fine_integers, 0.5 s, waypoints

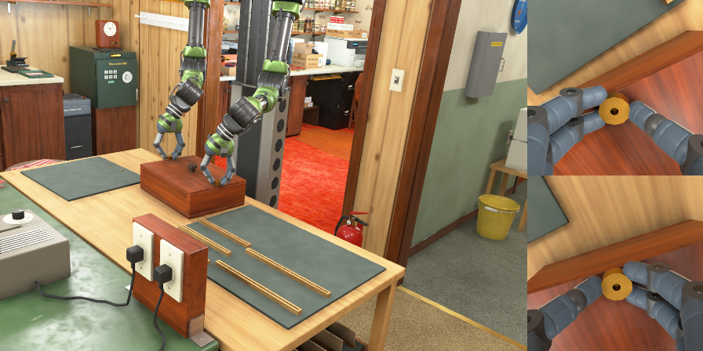R 513 49 111, -1 1 -100, -89 45 1, 16, tips 0 -18 145, 12 15 146, -12 15 147. L 583 327 111, -1 1 -100, 68 -73 -1, 16, tips 0 19 144, 12 -15 146, -12 -14 146. Base. Camera 1782 1246 675, -80 -50 -34, -55 83 9
51294,4893,11092,16420,-26769,-180,1591,0,-1785,14463,1151,1530,14626,-1151,1501,14669,58273,32734,11079,-29179,-11403,84,1633,0,1857,14436,1151,-1526,14583,-1152,-1446,14596,0,0,0

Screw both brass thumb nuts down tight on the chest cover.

51264,4802,11188,1153,-31409,-58,1549,0,-1892,14452,1151,1612,14625,-1151,1570,14666,58274,32627,11163,-31119,4427,4,1574,0,1928,14452,1151,-1593,14607,-1152,-1527,14621,-5,12,0
